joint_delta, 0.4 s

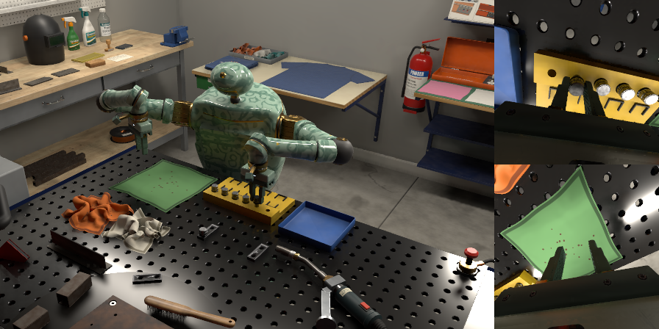R joints 133 67 -85 125 -116 137 -133, 406 -287 151, 0 0 -100, -58 -81 0, 42. L joints 118 49 -88 117 142 -118 94, 476 203 68, 0 0 -100, -26 -97 0, 25. Torso joints 169. Base. Camera 1964 664 1026, -84 -28 -47, -32 95 1

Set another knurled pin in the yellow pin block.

L487501499503483509496487 B500500500
